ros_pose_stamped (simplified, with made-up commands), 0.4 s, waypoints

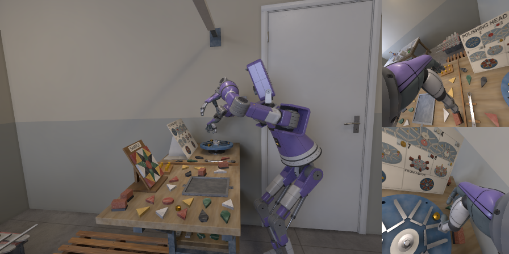R 395 -441 137, 0 1 -100, 59 -81 0, 19, tips 16 23 107, 17 71 107, 7 43 74, -10 40 66. L 479 -79 343, 0 0 -100, -100 0 0, 96, tips 15 12 123, 21 -106 124, 4 -106 125, -13 -107 122. Base. Camera 821 1398 480, -13 -98 -15, -99 14 -5
right_pose: {position: {x: 0.3952, y: -0.4408, z: 0.1373}, orientation: {x: -0.951, y: -0.311, z: -0.001, w: 0.003}}
right_gripper: {position: 0.0192}
right_thumb: {thumb_x: 0.0162, thumb_y: 0.0227, thumb_z: 0.1068}
right_index: {index_x: 0.0169, index_y: 0.0706, index_z: 0.1074}
right_middle: {middle_x: 0.0065, middle_y: 0.0431, middle_z: 0.0743}
right_ring: {ring_x: -0.0100, ring_y: 0.0399, ring_z: 0.0659}
left_pose: {position: {x: 0.4786, y: -0.0787, z: 0.3428}, orientation: {x: 0.707, y: -0.707, z: 0.000, w: 0.000}}
left_gripper: {position: 0.0960}
left_thumb: {thumb_x: 0.0151, thumb_y: 0.0120, thumb_z: 0.1231}
left_index: {index_x: 0.0211, index_y: -0.1057, index_z: 0.1242}
left_middle: {middle_x: 0.0040, middle_y: -0.1063, middle_z: 0.1253}
left_ring: {ring_x: -0.0125, ring_y: -0.1069, ring_z: 0.1216}
base: {forward: 0.0000, left: 0.0000, turn_left: 0.000}

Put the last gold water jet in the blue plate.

right_pose: {position: {x: 0.3952, y: -0.4412, z: 0.1371}, orientation: {x: -0.951, y: -0.310, z: -0.001, w: 0.003}}
right_gripper: {position: 0.0194}
right_thumb: {thumb_x: 0.0158, thumb_y: 0.0225, thumb_z: 0.1068}
right_index: {index_x: 0.0168, index_y: 0.0706, index_z: 0.1073}
right_middle: {middle_x: 0.0065, middle_y: 0.0432, middle_z: 0.0745}
right_ring: {ring_x: -0.0100, ring_y: 0.0399, ring_z: 0.0660}
base: {forward: 0.0027, left: 0.0062, turn_left: 0.000}
